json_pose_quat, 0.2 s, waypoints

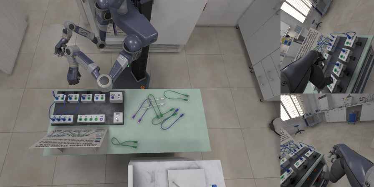R 514 -119 958, 18 72 -67, 97 -24 1, 16, tips 17 25 107, 17 69 108, 7 44 74, -10 40 66, -22 39 59. L 509 137 967, -12 19 -98, -85 -53 0, 11, tips 17 -29 106, 18 -66 108, 6 -43 75, -10 -40 66, -21 -39 60. Base. Camera 396 759 1963, -22 -28 -93, -85 52 4
{"right": {"position": [0.514, -0.119, 0.958], "rotation": [0.251, -0.717, -0.565, -0.323], "gripper": 0.016, "thumb": [0.017, 0.025, 0.107], "index": [0.017, 0.069, 0.108], "middle": [0.007, 0.044, 0.074], "ring": [-0.010, 0.040, 0.066], "little": [-0.022, 0.039, 0.059]}, "left": {"position": [0.509, 0.137, 0.967], "rotation": [0.054, -0.869, 0.482, 0.097], "gripper": 0.011, "thumb": [0.017, -0.029, 0.106], "index": [0.018, -0.066, 0.108], "middle": [0.006, -0.043, 0.075], "ring": [-0.010, -0.040, 0.066], "little": [-0.021, -0.039, 0.060]}, "base": [0.000, 0.000, 0.000]}

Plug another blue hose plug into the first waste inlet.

{"right": {"position": [0.511, -0.164, 0.974], "rotation": [0.252, -0.718, -0.560, -0.327], "index": [0.017, 0.070, 0.108], "ring": [-0.010, 0.040, 0.065], "little": [-0.021, 0.038, 0.059]}, "left": {"position": [0.510, 0.126, 0.939], "rotation": [0.084, -0.870, 0.458, 0.161]}}
